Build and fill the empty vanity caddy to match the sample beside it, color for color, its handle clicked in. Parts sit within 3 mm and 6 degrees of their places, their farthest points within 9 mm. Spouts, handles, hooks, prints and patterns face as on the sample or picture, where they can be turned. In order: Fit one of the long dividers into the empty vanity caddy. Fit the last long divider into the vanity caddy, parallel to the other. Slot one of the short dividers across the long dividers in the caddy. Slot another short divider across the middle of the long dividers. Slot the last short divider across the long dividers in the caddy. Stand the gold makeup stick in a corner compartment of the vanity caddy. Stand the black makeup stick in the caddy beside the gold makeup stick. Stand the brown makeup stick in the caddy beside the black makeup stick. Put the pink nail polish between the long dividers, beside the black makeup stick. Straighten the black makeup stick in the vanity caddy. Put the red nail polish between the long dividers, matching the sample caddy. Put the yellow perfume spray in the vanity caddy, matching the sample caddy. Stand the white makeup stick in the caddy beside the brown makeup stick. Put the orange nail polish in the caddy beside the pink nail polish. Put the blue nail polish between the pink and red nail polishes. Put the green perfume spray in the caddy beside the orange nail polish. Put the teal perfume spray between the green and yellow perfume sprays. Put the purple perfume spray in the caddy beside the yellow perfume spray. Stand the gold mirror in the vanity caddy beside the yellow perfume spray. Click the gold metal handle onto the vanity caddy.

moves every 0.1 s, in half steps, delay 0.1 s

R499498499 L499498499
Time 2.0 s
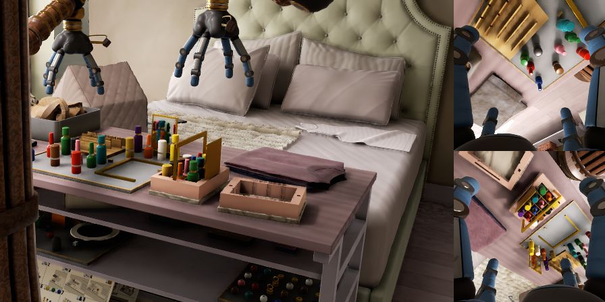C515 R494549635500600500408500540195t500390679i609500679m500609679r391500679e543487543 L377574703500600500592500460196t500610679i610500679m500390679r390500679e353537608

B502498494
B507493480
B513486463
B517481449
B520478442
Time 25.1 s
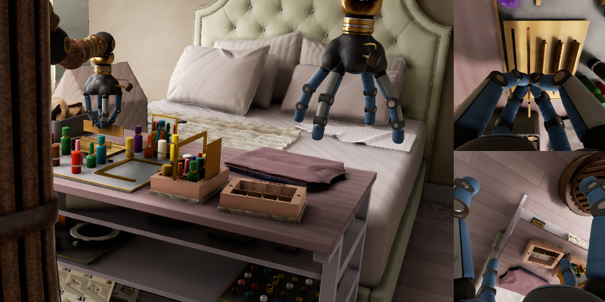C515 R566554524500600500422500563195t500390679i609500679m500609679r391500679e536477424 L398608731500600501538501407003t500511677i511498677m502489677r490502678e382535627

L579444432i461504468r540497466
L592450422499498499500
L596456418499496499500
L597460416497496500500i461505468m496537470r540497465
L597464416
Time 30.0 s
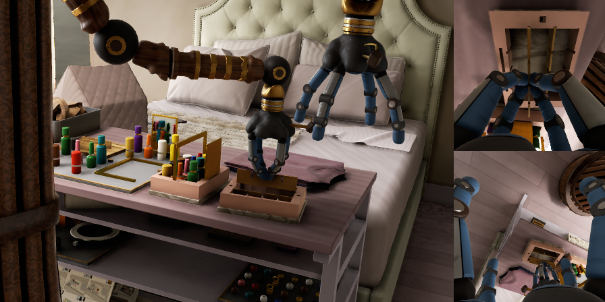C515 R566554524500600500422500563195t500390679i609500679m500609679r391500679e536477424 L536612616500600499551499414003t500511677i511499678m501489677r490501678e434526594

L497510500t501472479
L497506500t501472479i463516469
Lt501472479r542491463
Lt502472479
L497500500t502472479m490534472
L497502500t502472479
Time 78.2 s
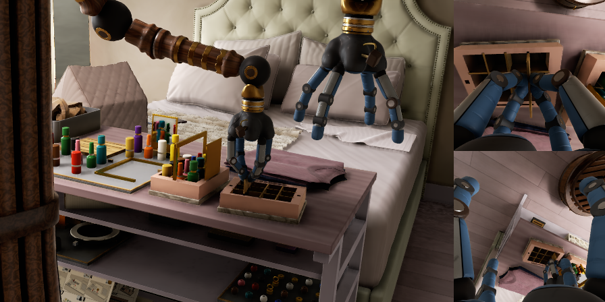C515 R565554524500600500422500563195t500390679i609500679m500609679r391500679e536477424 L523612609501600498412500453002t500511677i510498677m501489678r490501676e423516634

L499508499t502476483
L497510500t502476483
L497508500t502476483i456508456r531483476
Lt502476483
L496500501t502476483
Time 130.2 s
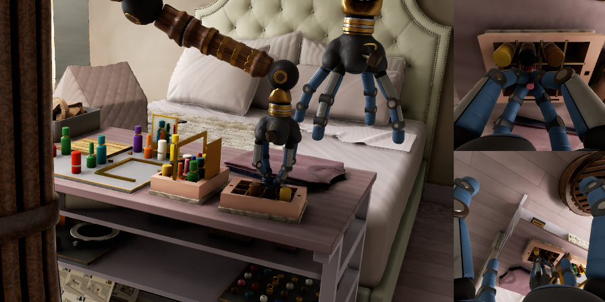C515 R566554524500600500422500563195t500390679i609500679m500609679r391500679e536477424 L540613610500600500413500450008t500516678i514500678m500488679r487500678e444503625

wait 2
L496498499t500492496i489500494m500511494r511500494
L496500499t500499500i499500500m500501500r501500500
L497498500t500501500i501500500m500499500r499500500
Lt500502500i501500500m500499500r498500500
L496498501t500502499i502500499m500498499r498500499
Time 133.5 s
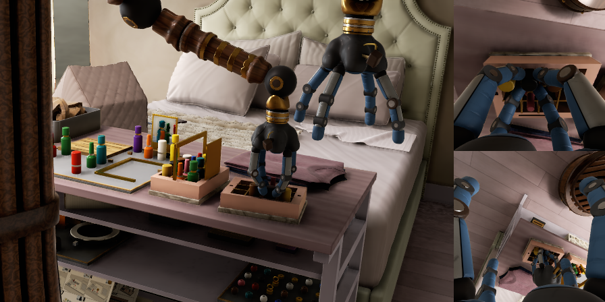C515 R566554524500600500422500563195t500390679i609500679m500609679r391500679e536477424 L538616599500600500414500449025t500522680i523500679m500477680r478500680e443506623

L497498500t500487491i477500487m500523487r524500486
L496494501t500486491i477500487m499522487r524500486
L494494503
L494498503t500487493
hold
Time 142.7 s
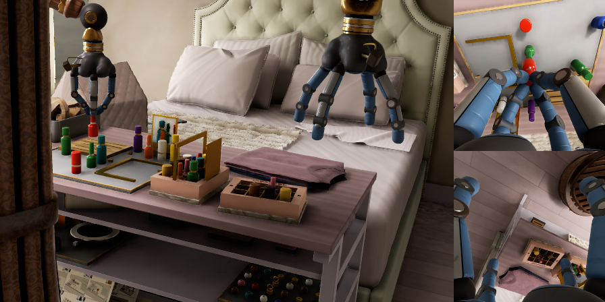C515 R566554524500600500422500563195t500390679i609500679m500609679r391500679e536477424 L407585672500600500404500472007t500514678i515500679m500487678r488500679e312473665

L612472442499494499500e589534535
L612474439500492500500e596538531
L613474440501492499500e605536528
L613476440501494499500e612534524
L612478439499494499500e616534517
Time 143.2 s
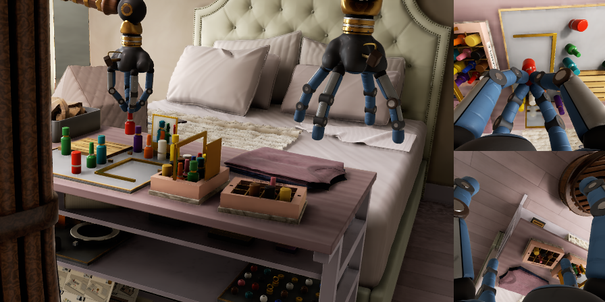C515 R566554524500600500422500563195t500390679i609500679m500609679r391500679e536477424 L439578656500600501406500466007t500514678i515500679m500487678r488500679e339482673

L613480440499492499500e620532510
L613482440500492500500i478501486m500518489e623530504
L613482437501494499500e627526497
L613484440500494497500e626522490
L613488440500492497500e624518483
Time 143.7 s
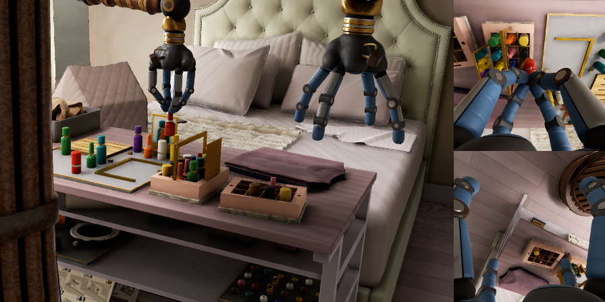C515 R566554524500600500422500563195t500390679i609500679m500609679r391500679e536477424 L471573640499600500409499459007t500514678i515500679m500487678r488500679e374489674

L613490440500492497500e626514476
L613494440500494497500e624510469
L612496442501494499500e622506460
L607502443501492499500e616504454
L600508447500494497500e605502452
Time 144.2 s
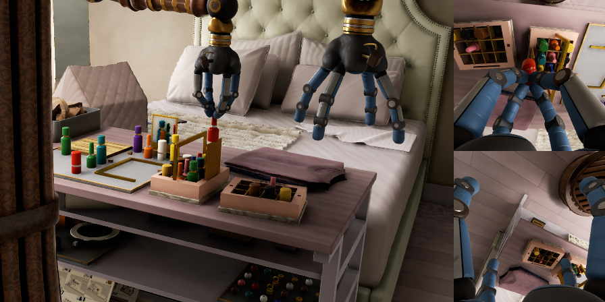C515 R566554524500600500422500563195t500390679i609500679m500609679r391500679e536477424 L503572623498600500412499453007t500514678i515500679m500487678r488500679e408492664

L586518456501496496500e586504453
L568526466501496496500e566506456
L541540479e541514465
L520552491499498496500e520522472
L506570500e507526476
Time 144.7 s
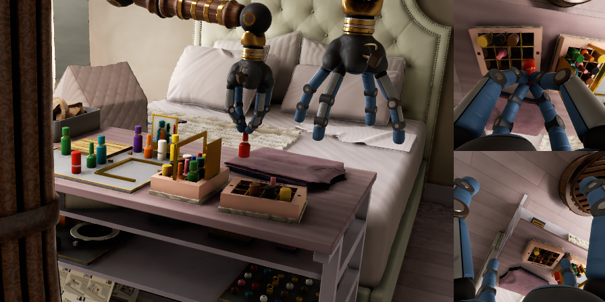C515 R566554524500600500422500563195t500390679i609500679m500609679r391500679e536477424 L520582615499600500414499450007t500514678i515500679m500487678r488500679e424495653

L497580503e504528476
L496572501i478502486m501517490r521500487
L496558501
L497540503501500499500
L496524501
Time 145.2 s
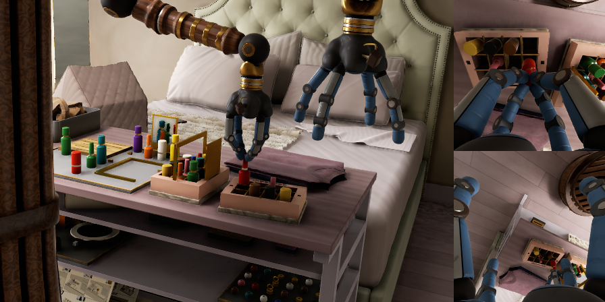C515 R566554524500600500422500563195t500390679i609500679m500609679r391500679e536477424 L520600615499600500414499449007t500514678i515500679m501487678r488500679e425501648

L497510500
hold
hold
hold
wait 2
L494496500
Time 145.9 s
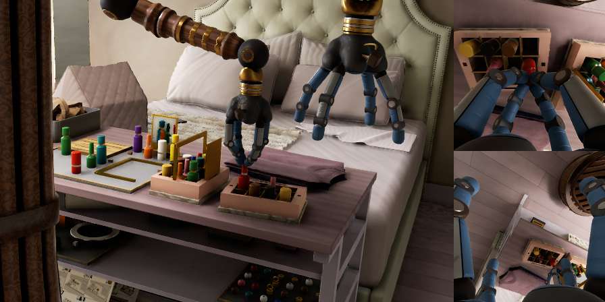C515 R566554524500600500422500563195t500390679i609500679m500609679r391500679e536477424 L520601615500600500414500450007t500514678i515500679m501487678r488500679e424502647

hold
hold
hold
L496502499504500499500
L494506500508500497500t500486491i477502485m501517490
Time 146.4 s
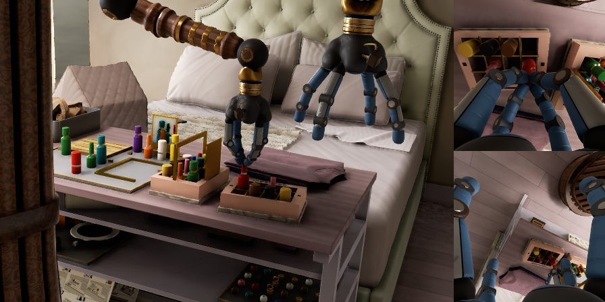C515 R566554524500600500422500563195t500390679i609500679m500609679r391500679e536477424 L520601615500600501414501450007t500514678i515500679m501487678r488500679e424502647

L494514500
L496522499
L497528500501500499500
L497530500e510506487
L497526500
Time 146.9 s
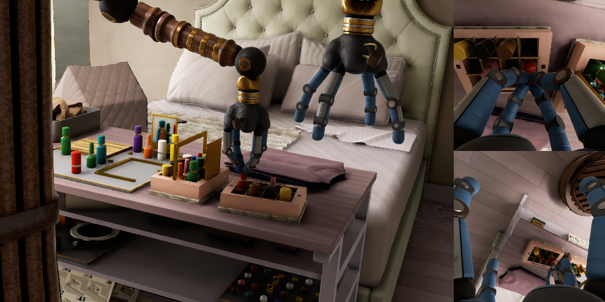C515 R566554524500600500422500563195t500390679i609500679m500609679r391500679e536477424 L519608615501600504414503450007t500514678i515500678m501487678r488500679e425504645

L497520500
L496516499
L497510500
L496512499
L496512499
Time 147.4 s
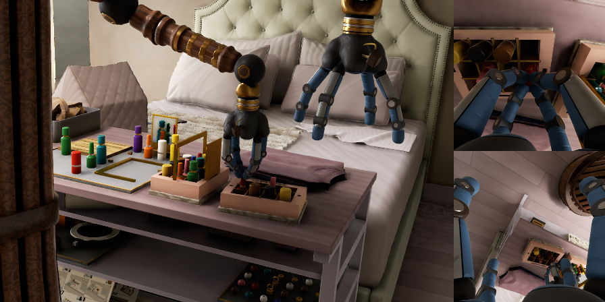C515 R565554524500600500422500563195t500390679i609500679m500609679r391500679e536477424 L519611616502600505414504449007t500513677i514500678m500487678r488500679e425505644

hold
hold
L494512497t500487492i479500487m500520487r522500486
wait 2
L496506496
L496502496
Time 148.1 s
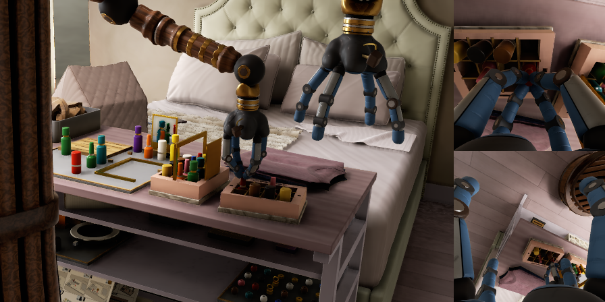C515 R566554524500600500422500563195t500390679i609500679m500609679r391500679e536477424 L519611616502600504414504450007t500513677i514500678m500487677r488500678e425505644

L497498497
L497496497
hold
L496500499
hold
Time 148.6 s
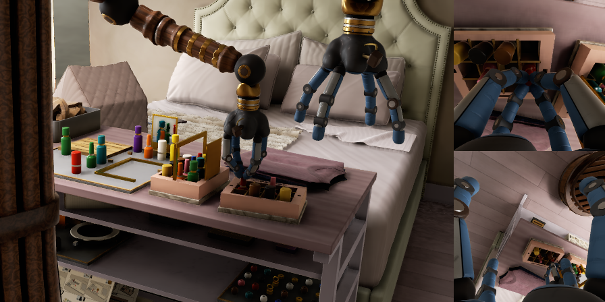C515 R566554524500600500422500563195t500390679i609500679m500609679r391500679e536477424 L520611615501600504414504450007t500514678i515500678m500487677r488500678e425505644

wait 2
L497498500t500490494i484500490m500515491r517500490
Lt500497498i494500497m500505497r506500497
L497496500t500501500i501500500m500499500r499500500
Lt500501500i501500500m500499500r499500500
Lt500501500i501500500m500498500r498500500
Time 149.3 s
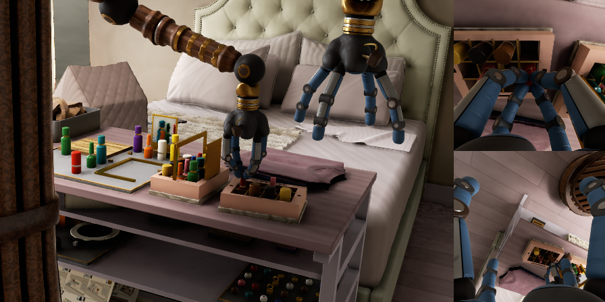C515 R566554524500600500422500563195t500390679i609500679m500609679r391500679e536477424 L519610615501600504414503450011t500516678i517500679m500485678r486500679e425505644

Lt500502499i502500499m500498499r498500499
Lt500506499i505500499m500494499r493500499
Lt500508501i508500500m500492501r490500500
hold
L499496499t500503501i503500501r495500501
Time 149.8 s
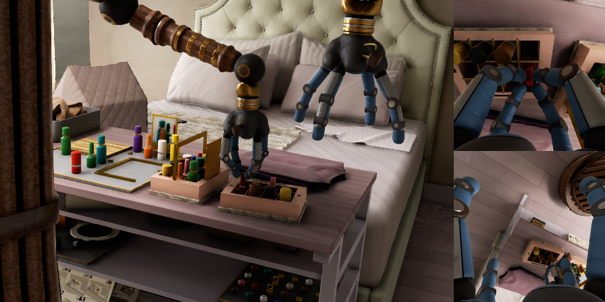C515 R566554524500600500422500563195t500390679i609500679m500609679r391500679e536477424 L519610615501600504414503450026t500523678i523500678m500478678r478500678e425505644

L499486499t500506500i506500500m500493500r493500500
L497474500t500507500i506500500m500492500r493500500
L496454501i506500500e503480517
L493438504e500472525
L483432523500498500500e485474533
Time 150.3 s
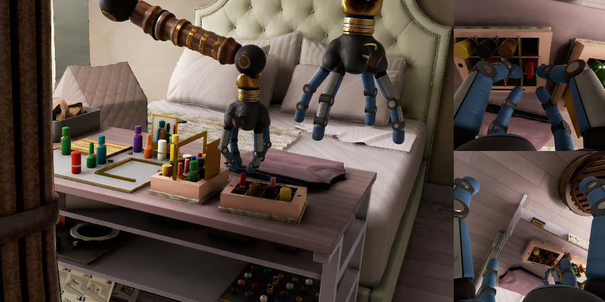C515 R566554524500600500422500563195t500390679i609500679m500609679r391500679e536477424 L519601615502600505414504450042t500531679i530500679m500470678r470500679e424502648

L469436545499494501500e468478541
L455448568499490501500e452482545
L446460582499488501500e441486545
L441472591499488501500e435488543
L439482592499488501500e432490537
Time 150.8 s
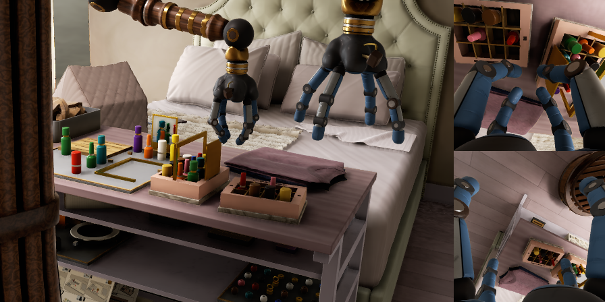C515 R566554524500600500422500563195t500390679i609500679m500609679r391500679e536477424 L508588634502600504419504442042t500531679i531500679m500469678r469500679e408497661

L439488592499486501500e435490531
L439492592499486501500e438490528
L439496592499486501500e439492524
L438498594499488501500e441494520
L438502594499488501500e445494516
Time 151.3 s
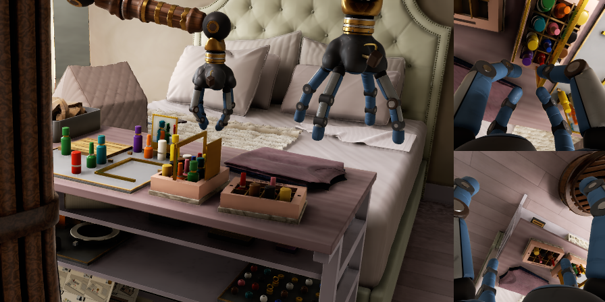C515 R566554524500600500422500563195t500390679i609500679m500609679r391500679e536477424 L491586660501600502426502432042t500531679i531500679m500469678r469500679e389495669

L439506592499486501500e448494513
L439510592500486500500e453494510
L439514592500488500500e456496507
L439518592500488500500e462498504
L441524591500486500500e469500503
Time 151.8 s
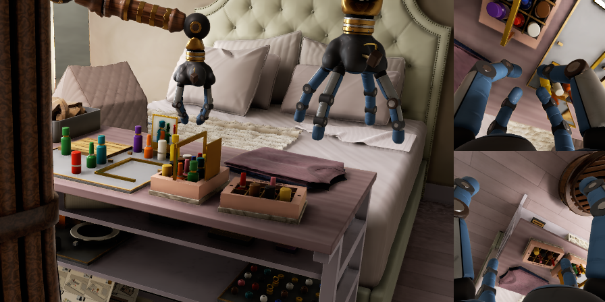C515 R566554524500600500422500563195t500390679i609500679m500609679r391500679e536477424 L475590685500600501435501424042t500531679i531500679m500469678r469500679e374494671

L445530584500488500500e479504499
L451534575500490500500e487506496
L461538557500492500500e497510494
L472540540500494500500e504512493
L482534521
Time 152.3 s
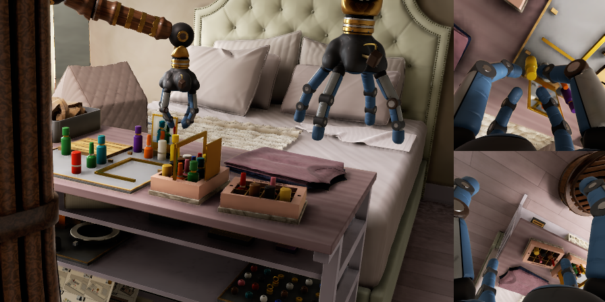C515 R566554524500600500422500563195t500390679i609500679m500609679r391500679e536477424 L464600703500600500442500418042t500531679i531500679m500469679r469500679e370496670

L492524509
L496512501
hold
hold
L499512499501498499500t500499500i499500500m500501500r502500500
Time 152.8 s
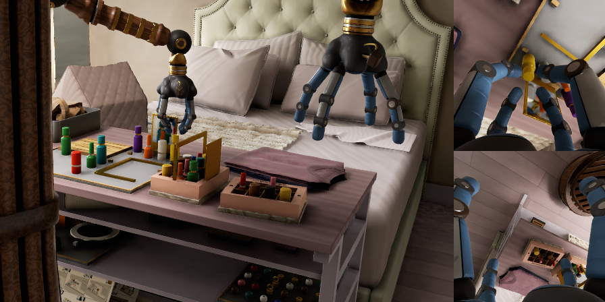C515 R566554524500600500422500563195t500390679i609500679m500609679r391500679e536477424 L463604705500600500443500418042t500531679i531500679m500469679r469500679e371497669

L500526500t500495500i495500500m500504500r505500500
L499532499
L497528500500500500500t500495500i495500500m500504500r505500500
L497520500t500495500i495500500m500504500r505500500
L497512500t500495500i495500500m500504500r505500500
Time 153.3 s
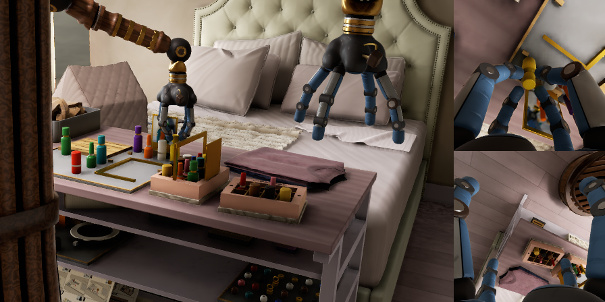C515 R566554524500600500422500563195t500390679i609500679m500609679r391500679e536477424 L463611705500600500443500418032t500525679i525500679m500473679r475500679e374501667

Lt500495500i495500500m500505500r505500500
Lt500495500i495500500m500505500r506500500
Lt500495500i495500500m500505500r506500500
L499498499t500495500i494500500m500505500r506500500
L499486499t500500499i499500499m500502500r501500499
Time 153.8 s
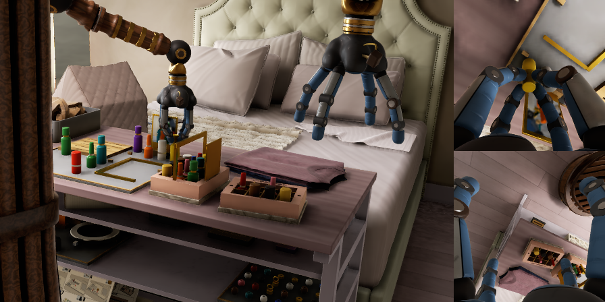C515 R566554524500600500422500563195t500390679i609500679m500609679r391500679e536477424 L463612705500600500443500418020t500518680i520500680m500479679r481500680e374501667

L499470499t500494496i490500494m500508495r510500494e497484511
L497446500t500489493i482500489m500517490r518500489e489474517
L496422501t500484491i476500486m500522487r524500486e482468521
L494408500i477500487e480464523
L497406497m499520488r522500487e485462521
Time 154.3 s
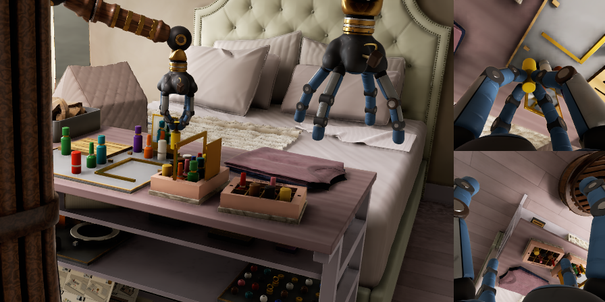C515 R566554524500600500422500563195t500390679i609500679m500609679r391500679e536477424 L463595705500600501443501418017t500517678i519500679m501481678r482500679e368494671

L506414489t500486492e494466520
L517426477499502501500e507472516
L535438456499508501500e523478511
L552446436499510501500e537482508
L562458423500512500500e550488504
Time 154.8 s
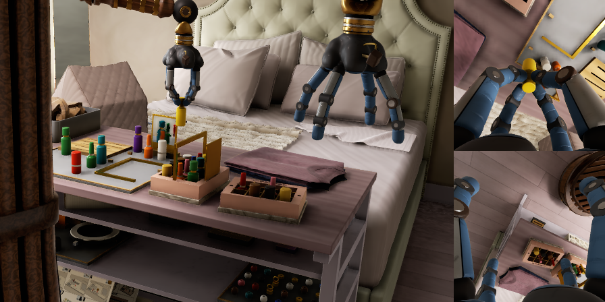C515 R566554524500600500422500563195t500390679i609500679m500609679r391500679e536477424 L471576695500600501440501420017t500517678i519500679m500481678r482500679e370487675

L565468421500512500500e557492500
L566478416499512499500e565496497
L566482416499514499500e568500494
L565486418500514500500e572502490
L566492416500512500500e576502486
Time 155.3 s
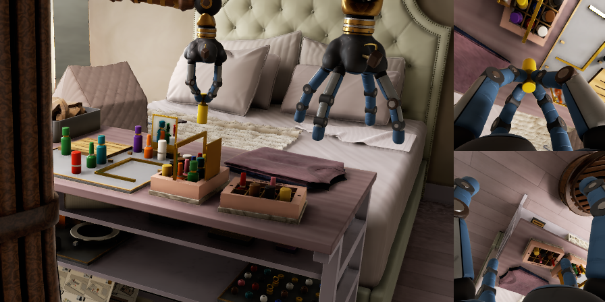C515 R566554524500600500422500563195t500390679i609500679m500609679r391500679e536477424 L490570673500600501430501428017t500517678i519500679m500481678r482500679e386486674

L568496415499512499500e578502481
L566498416499514499500e579502477
L566500416499514499500e581502473
L566504416499512499500e582502469
L566508416500512500500e582504463
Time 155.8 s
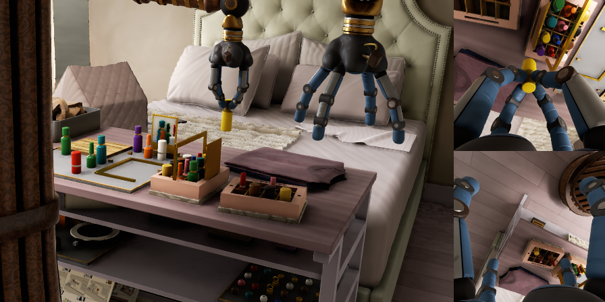C515 R566554524500600500422500563195t500390679i609500679m500609679r391500679e536477424 L509571650500600500422500437017t500517678i519500679m500481678r482500679e407486668

L565514418501514499500e582506457
L565520418500514497500e578506453
L562526421500512497500e578506447
L556536426500510497500e572512445
L548548438500510497500e562518443
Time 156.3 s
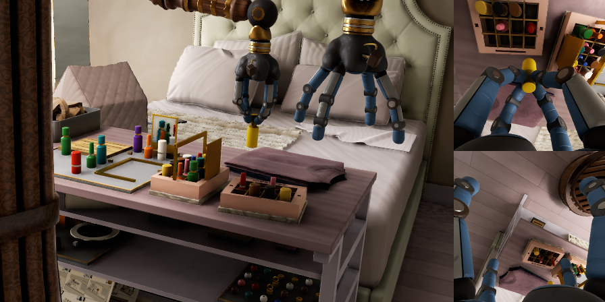C515 R566554524500600500422500563195t500390679i609500679m500609679r391500679e536477424 L528578628500600500415500447017t500517678i519500679m500481678r482500679e428488655

L530560459e544522450
L513566482500502497500
L500562497
L496554501
L496540501
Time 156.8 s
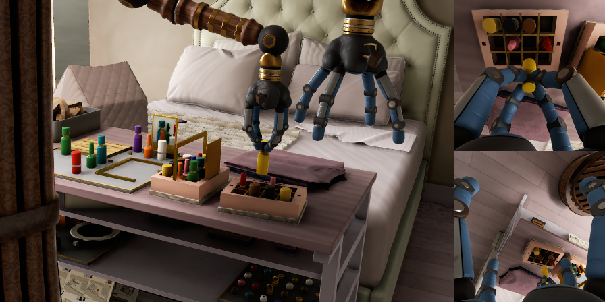C515 R566554524500600500422500563195t500390679i609500679m500609679r391500679e536477424 L533595623500600500414500449017t500517678i519500679m500481678r482500679e434494645

L496526499
L497510500i478501487m500520488r522501487
L496500501500500500500
hold
hold
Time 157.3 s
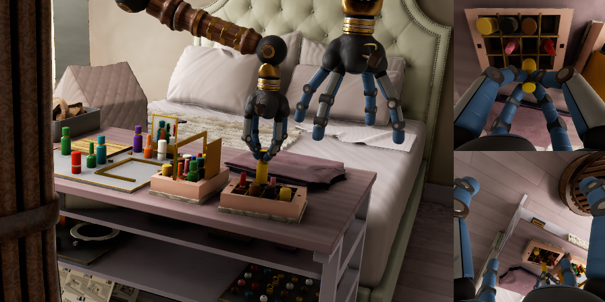C515 R566554524500600500422500563195t500390679i609500679m500609679r391500679e536477424 L532598622500600500414500450017t500517678i519500679m501481678r482500679e434496644

L497508500
L497520500
L497530500e513506484
L497534500e513506482
L496530499
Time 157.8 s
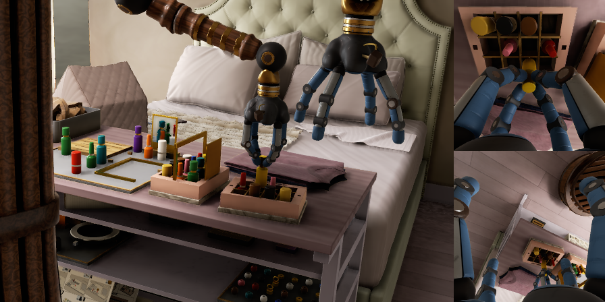C515 R566554524500600500422500563195t500390679i609500679m500609679r391500679e536477424 L532605623500600500414500450017t500517678i519500679m501481678r482500679e436498641

L496524499
L497516500
L497510500
L496506499
L497504500
